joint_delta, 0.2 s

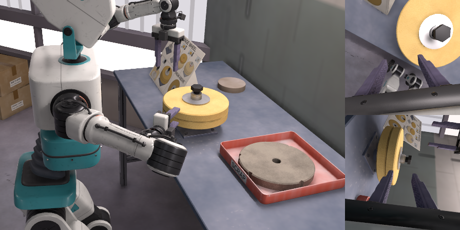R joints 89 46 -125 134 -47 -42 32, 422 31 179, 56 82 -9, 5 7 100, 46. L joints 117 54 -92 95 108 -108 -92, 445 301 277, 0 1 -100, 70 -71 0, 75. Torso joints 322. Base. Camera 69 -1300 913, 22 86 -47, 97 -23 4

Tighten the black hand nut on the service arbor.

done
